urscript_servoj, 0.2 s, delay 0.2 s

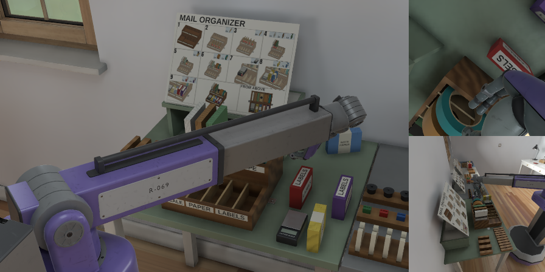R joints 34 84 300 39 -107 61, 718 -248 957, 2 99 -15, 1 -15 -99, 27, tips 15 27 122, 24 69 123, 6 69 123, -8 31 78, -18 32 70. Torso joints 676. Base. Camera -531 -626 1822, 75 38 -54, 41 -91 -7
servoj([0.5848, 1.4705, 0.300, 0.6730, -1.8716, 1.0659])
rq_move(181)
set_thumb([0.015, 0.027, 0.122])
set_index([0.024, 0.069, 0.123])
set_middle([0.006, 0.069, 0.123])
set_ring([-0.008, 0.031, 0.078])
set_little([-0.018, 0.032, 0.070])
set_torso([0.676])
set_base([0.000, 0.000, 0.0000])

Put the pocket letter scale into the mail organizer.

servoj([0.5805, 1.5139, 0.250, 0.4197, -1.7654, 1.0293])
rq_move(96)
set_thumb([0.015, 0.010, 0.122])
set_index([0.024, 0.085, 0.123])
set_middle([0.006, 0.086, 0.123])
set_ring([-0.008, 0.031, 0.077])
set_little([-0.018, 0.032, 0.071])
